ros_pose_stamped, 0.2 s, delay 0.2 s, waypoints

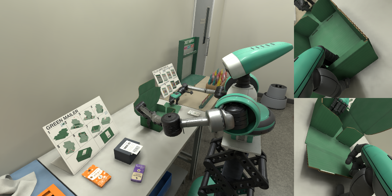R 543 -321 12, 14 32 -93, 35 87 35, 29, tips 16 16 107, 16 78 107, 6 43 74, -10 40 66, -21 39 60. L 560 77 21, 0 8 -100, 13 99 8, 5, tips 15 -38 123, 21 -58 125, 4 -57 124, -13 -56 122, -28 -57 110. Base. Camera 54 989 758, 46 -78 -43, -87 -50 -1
right_pose: {position: {x: 0.5427, y: -0.3207, z: 0.0122}, orientation: {x: 0.189, y: 0.965, z: 0.176, w: 0.040}}
right_gripper: {position: 0.0292}
right_thumb: {thumb_x: 0.0156, thumb_y: 0.0165, thumb_z: 0.1067}
right_index: {index_x: 0.0159, index_y: 0.0780, index_z: 0.1073}
right_middle: {middle_x: 0.0064, middle_y: 0.0435, middle_z: 0.0744}
right_ring: {ring_x: -0.0097, ring_y: 0.0400, ring_z: 0.0662}
right_little: {little_x: -0.0214, little_y: 0.0387, little_z: 0.0598}
left_pose: {position: {x: 0.5598, y: 0.0772, z: 0.0206}, orientation: {x: -0.064, y: -0.997, z: -0.040, w: 0.002}}
left_gripper: {position: 0.0050}
left_thumb: {thumb_x: 0.0155, thumb_y: -0.0377, thumb_z: 0.1226}
left_index: {index_x: 0.0207, index_y: -0.0583, index_z: 0.1248}
left_middle: {middle_x: 0.0040, middle_y: -0.0570, middle_z: 0.1235}
left_ring: {ring_x: -0.0126, ring_y: -0.0561, ring_z: 0.1218}
left_little: {little_x: -0.0279, little_y: -0.0574, little_z: 0.1095}
base: {forward: 0.0000, left: 0.0000, turn_left: 0.000}

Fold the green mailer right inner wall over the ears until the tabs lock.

right_pose: {position: {x: 0.5446, y: -0.3209, z: 0.0096}, orientation: {x: 0.191, y: 0.965, z: 0.177, w: 0.043}}
right_gripper: {position: 0.0294}
right_thumb: {thumb_x: 0.0153, thumb_y: 0.0160, thumb_z: 0.1059}
right_index: {index_x: 0.0164, index_y: 0.0776, index_z: 0.1076}
right_middle: {middle_x: 0.0063, middle_y: 0.0433, middle_z: 0.0747}
right_ring: {ring_x: -0.0098, ring_y: 0.0400, ring_z: 0.0662}
right_little: {little_x: -0.0212, little_y: 0.0387, little_z: 0.0598}
left_pose: {position: {x: 0.5590, y: 0.0763, z: 0.0151}, orientation: {x: -0.063, y: -0.997, z: -0.035, w: 0.006}}
left_gripper: {position: 0.0002}
left_thumb: {thumb_x: 0.0163, thumb_y: -0.0490, thumb_z: 0.1192}
left_index: {index_x: 0.0205, index_y: -0.0564, index_z: 0.1244}
left_middle: {middle_x: 0.0044, middle_y: -0.0545, middle_z: 0.1222}
left_ring: {ring_x: -0.0127, ring_y: -0.0546, ring_z: 0.1215}
base: {forward: 0.0000, left: -0.0002, turn_left: -0.001}
